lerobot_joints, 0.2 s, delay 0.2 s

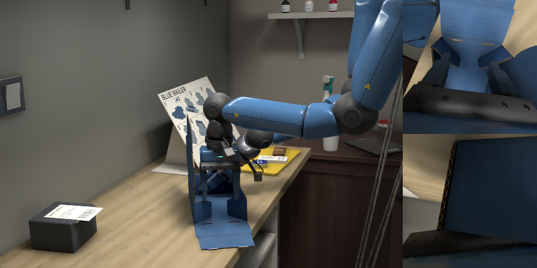R joints -21 -1 80 -31 -41 24, 551 -114 28, 72 -9 -69, -13 96 -25, 27. L joints -19 14 81 0 -96 -64, 496 70 71, 0 -1 -100, 99 12 0, 69. Torso joints 817. Base. Camera 426 1293 541, 9 -97 -25, -100 -8 -3
{"right_j1.pos": -21.0, "right_j2.pos": -0.6, "right_j3.pos": 79.6, "right_j4.pos": -31.1, "right_j5.pos": -40.6, "right_j6.pos": 24.2, "right_grip.pos": 29, "left_j1.pos": -19.0, "left_j2.pos": 14.2, "left_j3.pos": 81.5, "left_j4.pos": 0.4, "left_j5.pos": -95.5, "left_j6.pos": -63.8, "left_grip.pos": 74, "t1.pos": 816.5, "forward.pos": 0.0, "left.pos": 0.0, "turn_left.pos": 0.0}

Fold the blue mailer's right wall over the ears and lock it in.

{"right_j1.pos": -20.6, "right_j2.pos": 0.3, "right_j3.pos": 75.1, "right_j4.pos": -35.5, "right_j5.pos": -37.0, "right_j6.pos": 28.9, "right_grip.pos": 26, "left_j1.pos": -18.5, "left_j2.pos": 13.8, "left_j3.pos": 82.7, "left_j4.pos": 0.1, "left_j5.pos": -96.9, "left_j6.pos": -64.9, "left_grip.pos": 75, "t1.pos": 814.1, "forward.pos": -0.1, "left.pos": 0.0, "turn_left.pos": 0.0}
